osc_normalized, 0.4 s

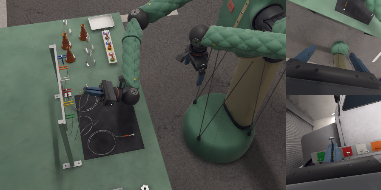R 982 234 391, 89 -10 44, -11 -99 0, 4. L 548 335 462, 0 0 -100, 0 -100 0, 110. Camera 1118 1197 1631, -23 -56 -80, -94 34 3

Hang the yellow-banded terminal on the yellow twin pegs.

[0.165, 0.018, -0.246, 0.060, 0.432, -0.003, 0.99, -0.001, 0.001, 0.000, 0.000, 0.000, 0.000, -1.00]
